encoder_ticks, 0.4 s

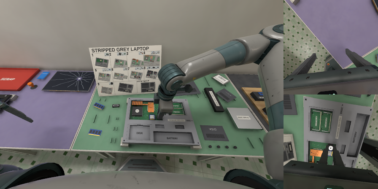R joints 98 27 -103 138 -93 78 21, 384 -85 71, 0 0 -100, -100 1 0, 18. L joints 29 127 -54 136 102 -55 76, 253 551 125, 0 0 -100, 87 -50 0, 128. Torso joints 622. Base. Camera 129 4 559, 62 2 -78, 3 -100 0
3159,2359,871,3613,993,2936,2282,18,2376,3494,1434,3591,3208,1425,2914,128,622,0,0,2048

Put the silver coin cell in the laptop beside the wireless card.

3145,2357,860,3613,967,2936,2288,9,2376,3494,1435,3591,3208,1425,2914,128,622,0,0,2048
